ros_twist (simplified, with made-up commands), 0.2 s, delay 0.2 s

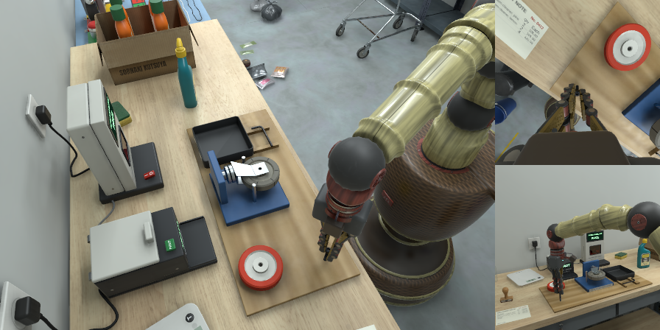R 636 246 80, 0 0 -100, 65 -76 0, 8. Camera 890 508 754, -19 -61 -77, -94 33 -3

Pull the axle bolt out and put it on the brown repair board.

twist: {linear: {x: 0.005, y: 0.001, z: -0.015}, angular: {x: 0.07, y: 0.00, z: 0.00}}
gripper: {position: 0.000}
